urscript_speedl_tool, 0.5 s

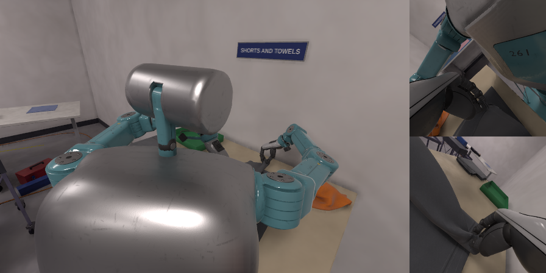R 342 534 842, 0 100 0, -74 0 67, 0, tips 18 43 123, 25 58 126, 4 54 124. L 54 411 534, -1 100 1, -72 -1 69, 0, tips 15 -44 122, 24 -56 124, 4 -57 125. Base. Camera 1438, 1 42 91, 100 -2 0

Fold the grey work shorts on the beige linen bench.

speedl(in_tool([0.000, -0.002, 0.003, 0.00, 0.00, 0.00]), a=5) # right
rq_move(255) # right
set_thumb([0.000, 0.000, 0.000]) # right
set_index([0.000, 0.000, 0.000]) # right
set_middle([0.000, 0.000, 0.000]) # right
speedl(in_tool([-0.001, -0.017, 0.014, 0.00, 0.00, 0.00]), a=5) # left
rq_move(255) # left
set_thumb([0.000, 0.000, 0.000]) # left
set_index([0.000, 0.000, 0.000]) # left
set_middle([0.000, 0.000, 0.000]) # left
set_base([-0.001, -0.001, 0.000])
